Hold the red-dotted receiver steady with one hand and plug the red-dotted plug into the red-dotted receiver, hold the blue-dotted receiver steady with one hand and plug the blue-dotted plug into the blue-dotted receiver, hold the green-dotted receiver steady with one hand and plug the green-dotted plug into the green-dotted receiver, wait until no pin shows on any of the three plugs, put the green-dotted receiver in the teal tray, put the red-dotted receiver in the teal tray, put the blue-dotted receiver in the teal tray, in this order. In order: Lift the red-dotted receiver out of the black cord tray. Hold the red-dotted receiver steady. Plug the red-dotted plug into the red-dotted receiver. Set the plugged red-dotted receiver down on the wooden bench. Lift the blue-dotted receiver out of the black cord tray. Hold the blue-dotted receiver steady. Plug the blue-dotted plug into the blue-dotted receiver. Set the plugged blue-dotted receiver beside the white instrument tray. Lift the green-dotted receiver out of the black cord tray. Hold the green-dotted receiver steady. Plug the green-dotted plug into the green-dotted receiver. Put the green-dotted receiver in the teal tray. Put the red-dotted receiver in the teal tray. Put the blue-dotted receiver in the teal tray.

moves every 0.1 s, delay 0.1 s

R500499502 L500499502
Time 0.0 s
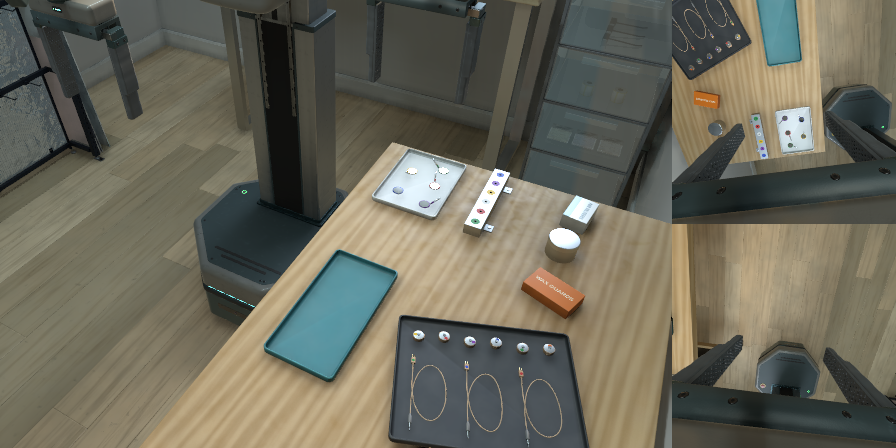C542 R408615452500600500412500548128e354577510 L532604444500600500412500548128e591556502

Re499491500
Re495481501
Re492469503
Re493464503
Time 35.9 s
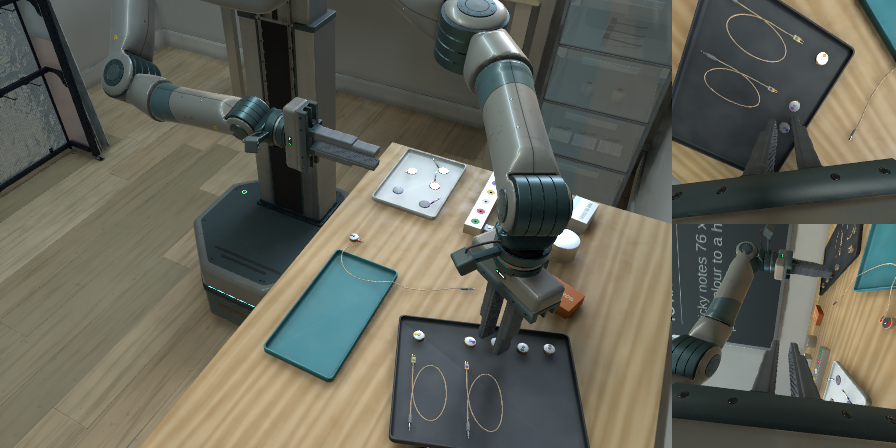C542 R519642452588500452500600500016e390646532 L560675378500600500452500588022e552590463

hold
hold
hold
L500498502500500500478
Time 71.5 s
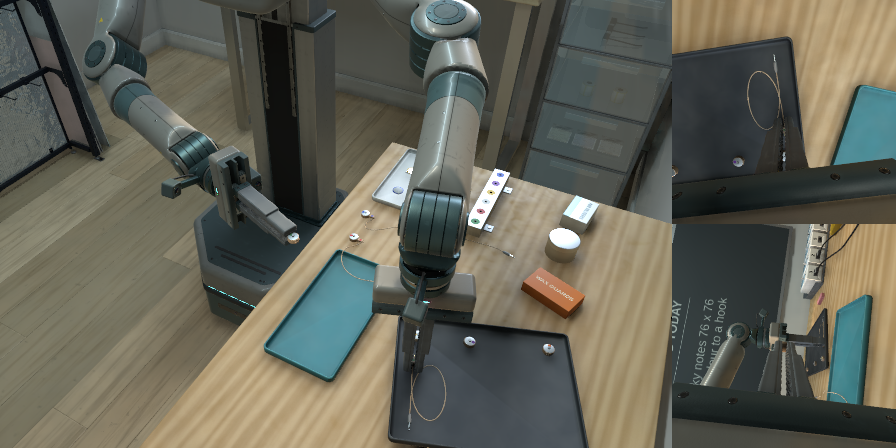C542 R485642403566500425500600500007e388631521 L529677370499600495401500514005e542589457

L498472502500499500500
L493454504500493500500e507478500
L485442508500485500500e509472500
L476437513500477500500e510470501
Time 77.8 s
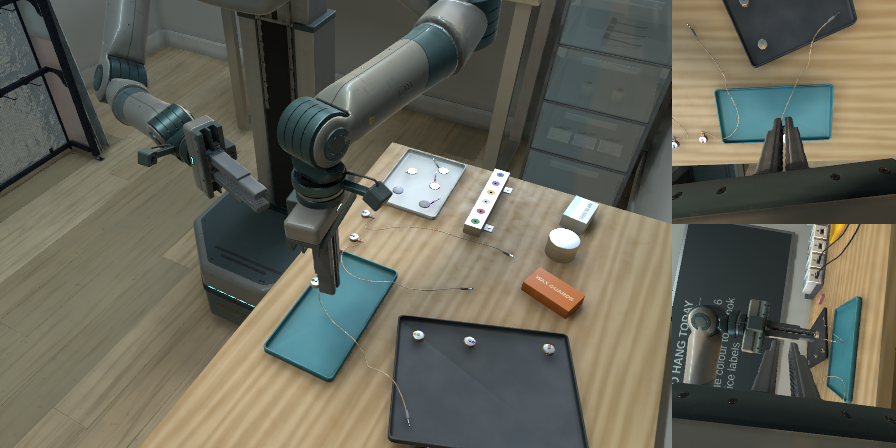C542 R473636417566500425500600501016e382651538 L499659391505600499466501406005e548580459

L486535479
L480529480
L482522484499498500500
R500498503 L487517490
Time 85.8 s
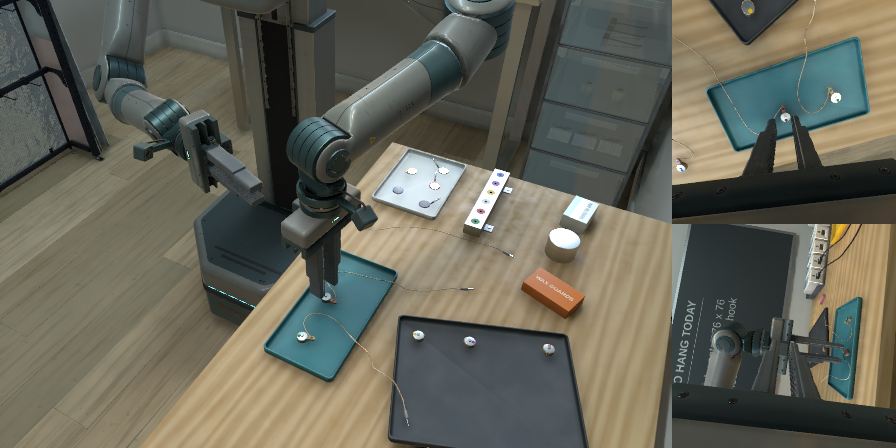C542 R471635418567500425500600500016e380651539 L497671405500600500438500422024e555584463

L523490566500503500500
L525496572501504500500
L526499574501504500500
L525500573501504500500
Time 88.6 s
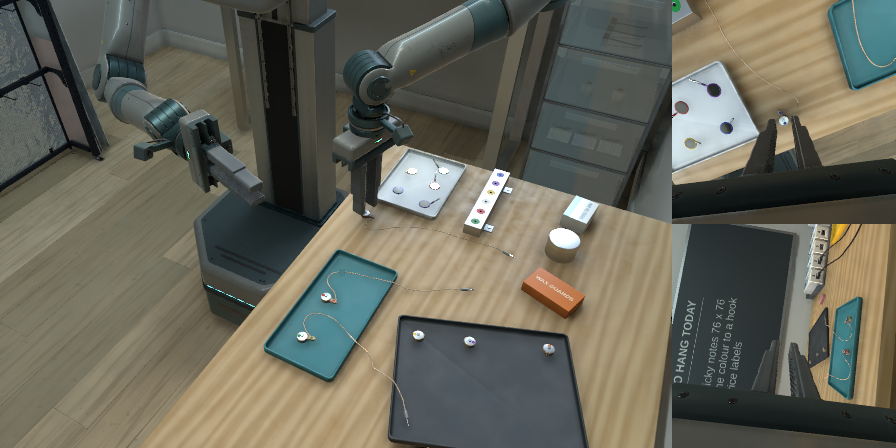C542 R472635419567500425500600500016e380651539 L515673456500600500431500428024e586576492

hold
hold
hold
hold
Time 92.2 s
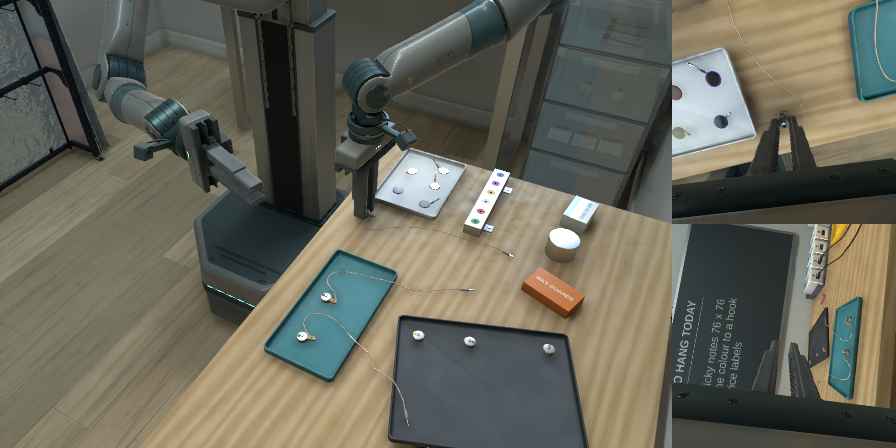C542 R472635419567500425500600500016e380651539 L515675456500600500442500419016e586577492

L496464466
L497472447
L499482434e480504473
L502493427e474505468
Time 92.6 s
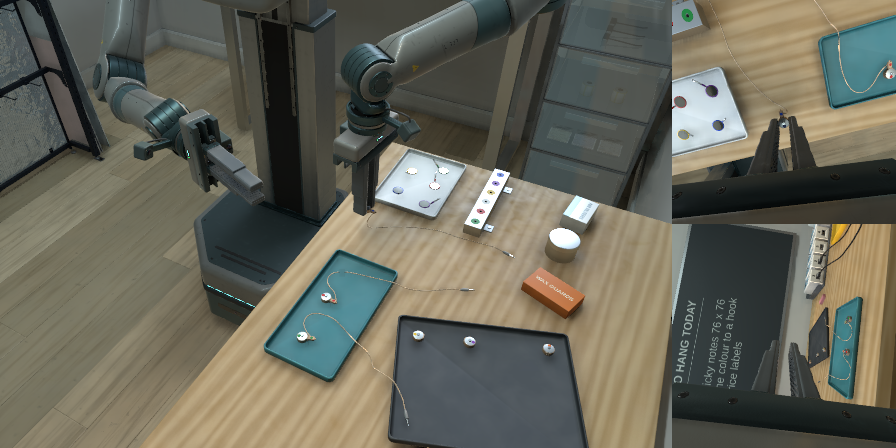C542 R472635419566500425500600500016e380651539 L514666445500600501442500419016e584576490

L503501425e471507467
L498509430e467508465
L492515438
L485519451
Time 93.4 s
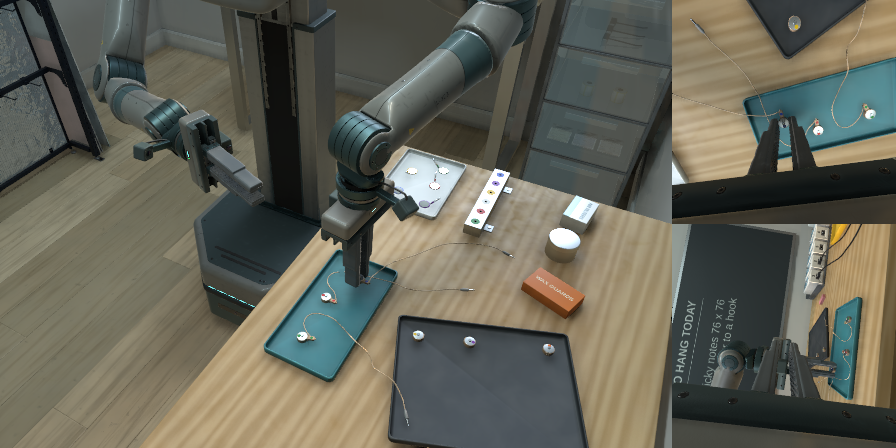C542 R471635419566500425500600500016e381651539 L509674409500600501442501419016e565582470

hold
hold
hold
hold
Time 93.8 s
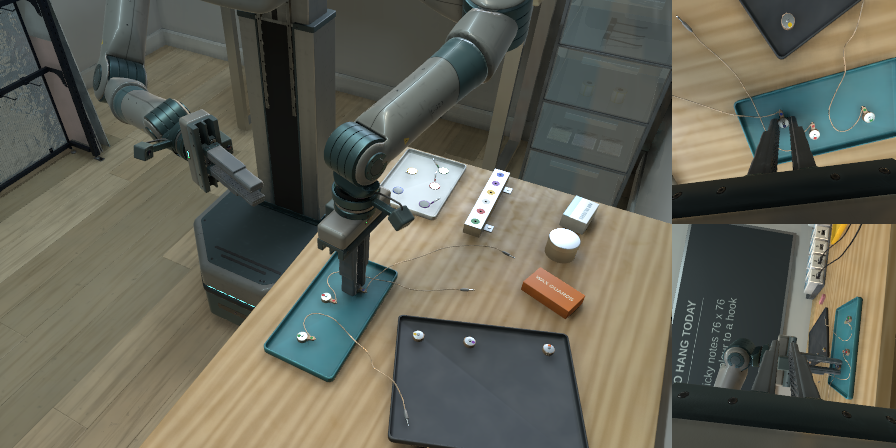C542 R472635419567500425500600500016e380651539 L508676408500600500442500419016e563584469

L500499501500500500515
L500499501500500500508
L500497501
L499487501
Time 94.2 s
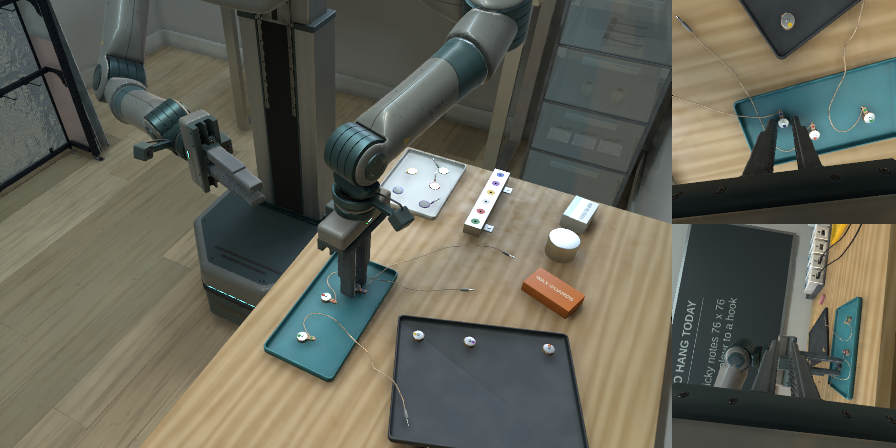C542 R472635419567500425500600500016e380651539 L509676408500600500442500419024e563584469

L499475500499500500540
L496459497499500500540
L494449493500500500540
L491446490500500500527e492484492
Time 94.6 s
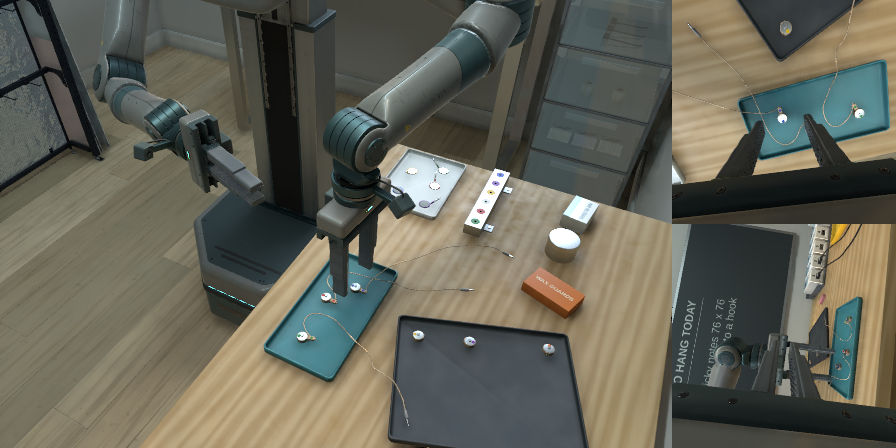C542 R472635419567500425500600500016e380651539 L508668407500600499442499419064e564582469

L491449488
L491457489
L493467491
L495478494
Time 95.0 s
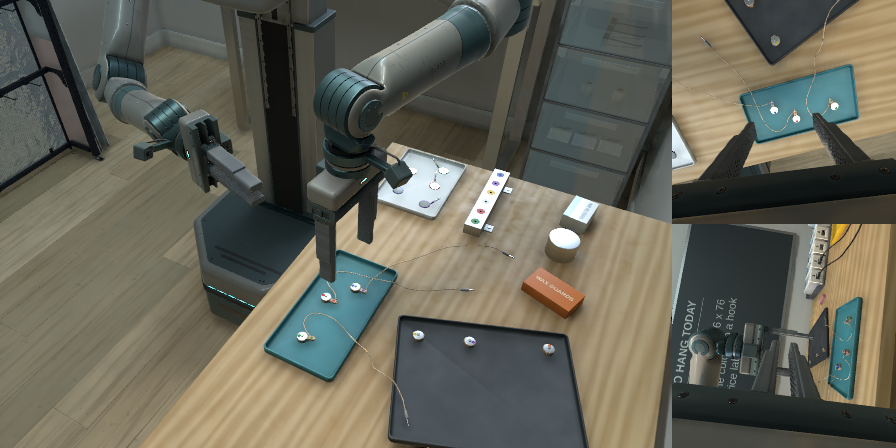C542 R472635419567500425500600500016e380651539 L505653403500600500442499419090e562577467

hold
hold
hold
hold
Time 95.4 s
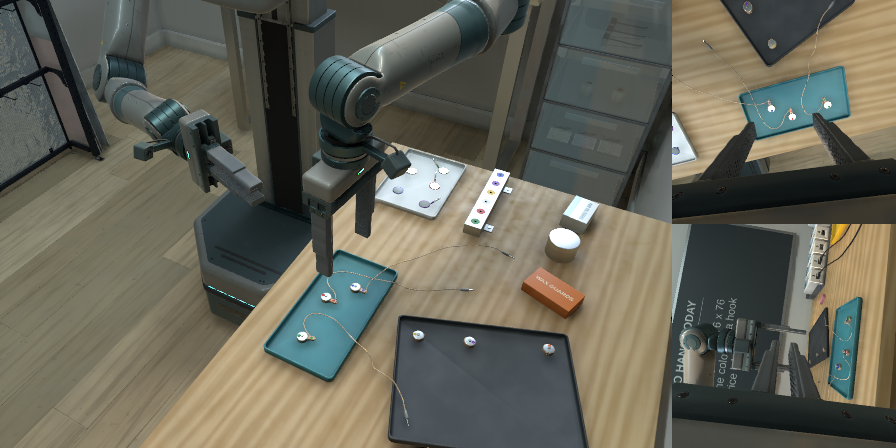C542 R472635419567500425500600500016e380651539 L504650402500600500442500419090e561576466

L500499502
hold
hold
hold
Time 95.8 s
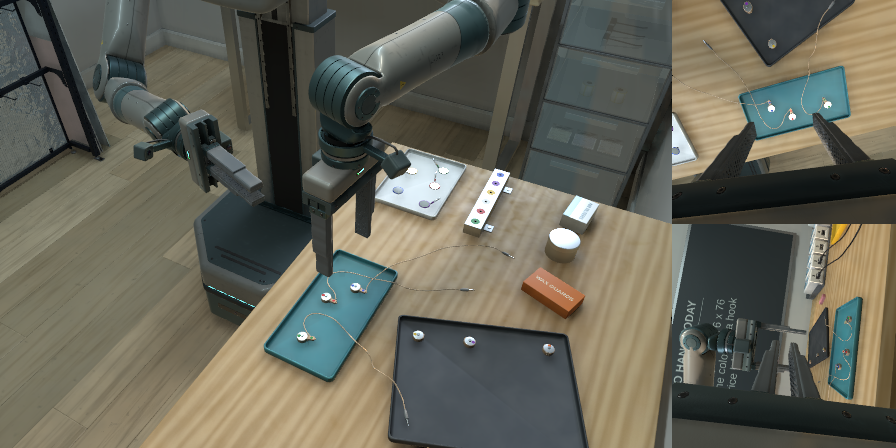C542 R472635419567500425500600500016e380651539 L505650402500600500442500419090e561576466

hold
hold
hold
hold
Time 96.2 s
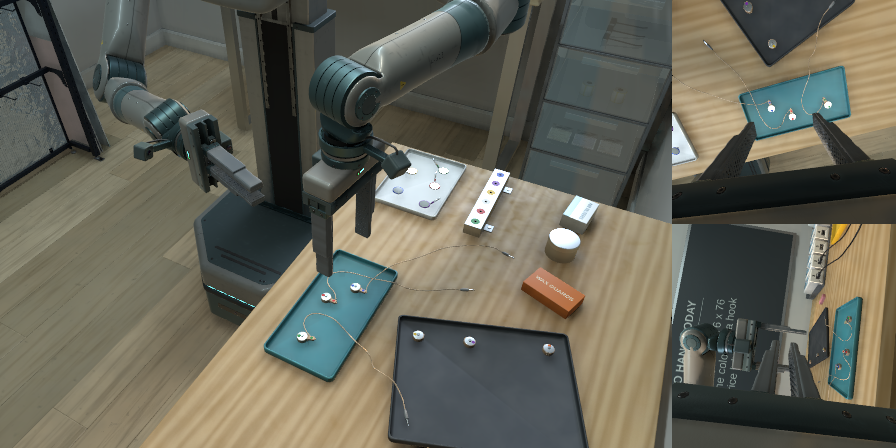C542 R472635419567500425500600500016e380651539 L505650402500600500442500419090e561576466

hold
hold
hold
hold
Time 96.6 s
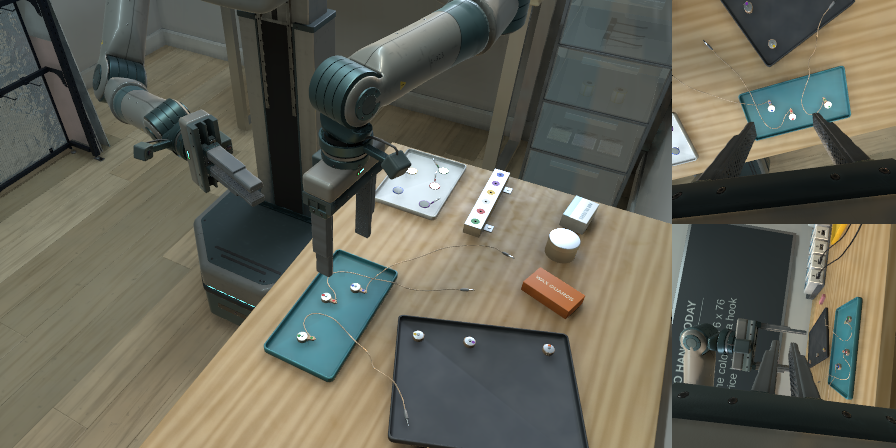C542 R472635419567500425500600500016e380651539 L505650402500600500442500419090e561576466

hold
hold
hold
hold
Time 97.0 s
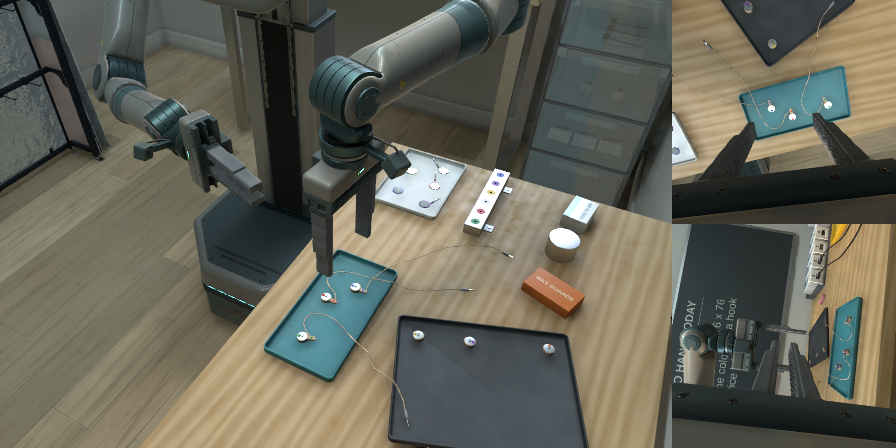C542 R472635419567500425500600500016e380651539 L505650402500600500442500419090e561576466

hold
hold
hold
hold
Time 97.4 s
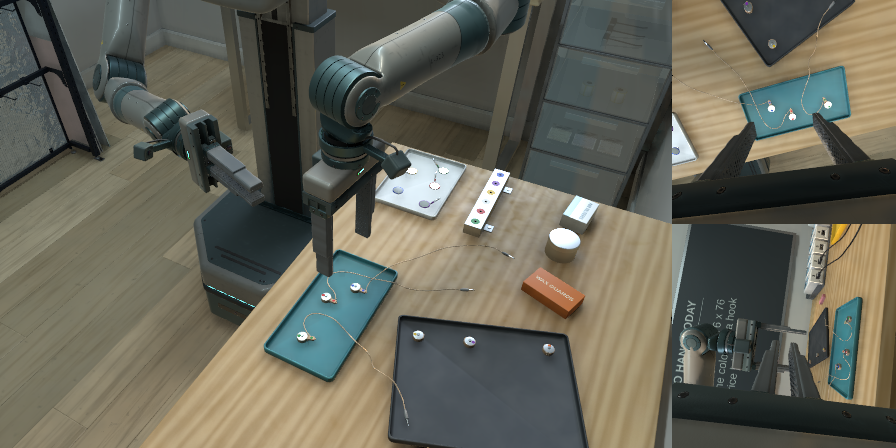C542 R472635419567500425500600500016e380651539 L505650402500600500442500419090e561576466

hold
hold
hold
hold
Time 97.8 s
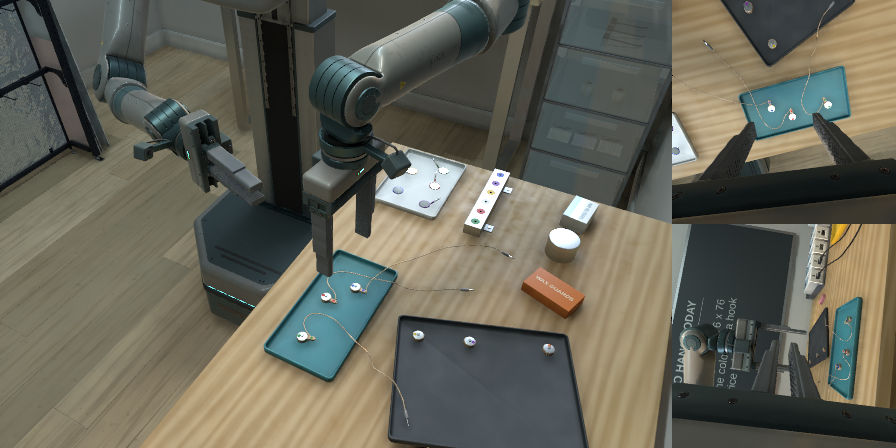C542 R472635419567500425500600500016e380651539 L505650402500600500442500419090e561576466

hold
hold
hold
hold
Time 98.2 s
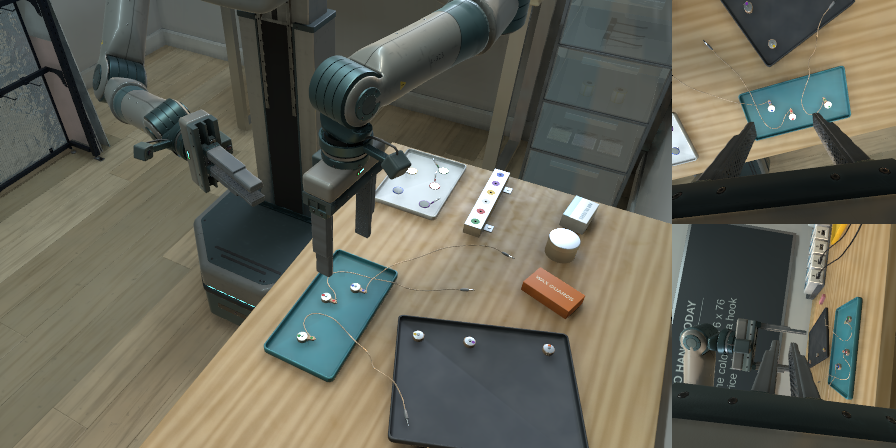C542 R472635419567500425500600500016e380651539 L505650402500600500442500419090e561576466

hold
hold
hold
hold
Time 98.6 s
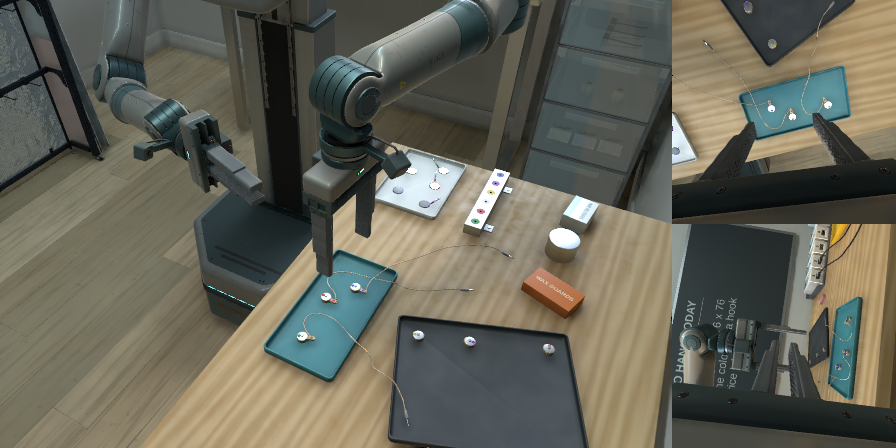C542 R472635419567500425500600500016e380651539 L505650402500600500442500419090e561576466

hold
hold
hold
hold
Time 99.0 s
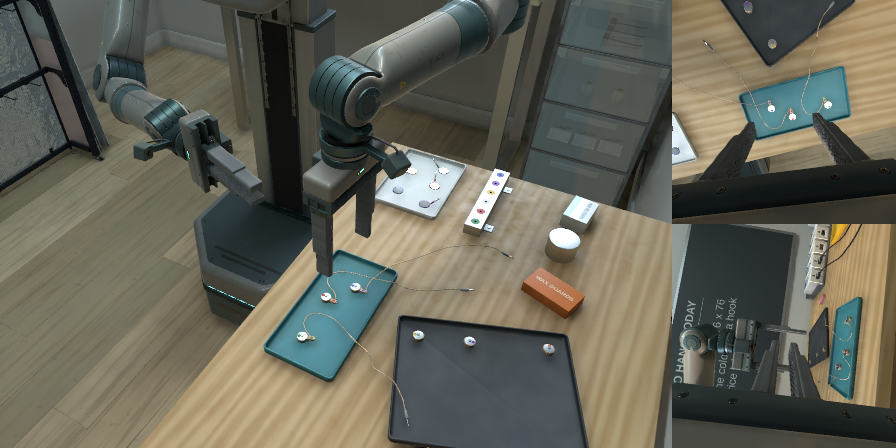C542 R472635419567500425500600500016e380651539 L505650402500600500442500419090e561576466

hold
hold
hold
hold
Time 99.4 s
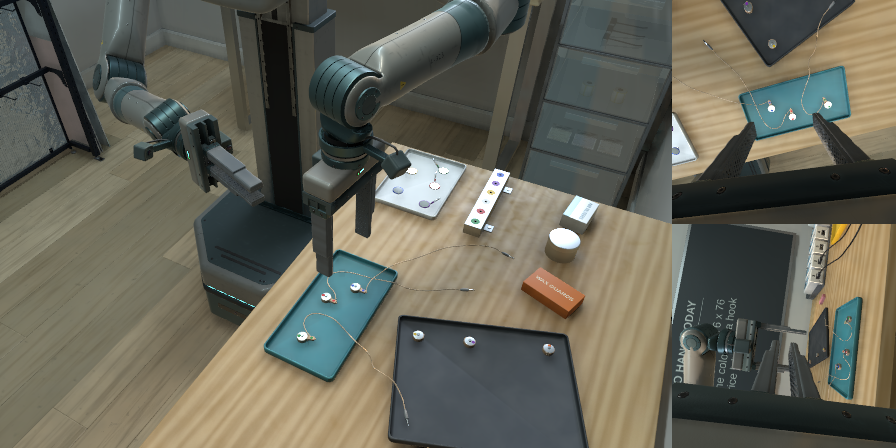C542 R472635419567500425500600500016e380651539 L505650402500600500442500419090e561576466

done
